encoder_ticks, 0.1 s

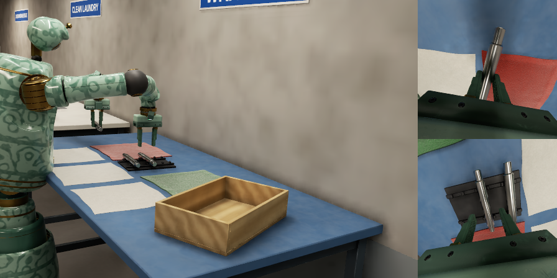R joints 113 18 -108 89 -105 91 -53, 522 -65 95, -1 0 -100, -100 -5 1, 50. L joints 79 68 -63 131 131 -124 14, 389 289 116, 1 0 -100, 100 0 1, 23. Torso joints 258. Base. Camera -56 -1822 496, 43 88 -20, 90 -43 6
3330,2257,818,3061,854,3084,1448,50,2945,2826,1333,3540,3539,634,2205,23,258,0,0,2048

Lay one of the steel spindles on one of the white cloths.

3313,2257,812,3061,845,3068,1457,50,2948,2826,1333,3541,3544,632,2207,0,258,0,0,2048
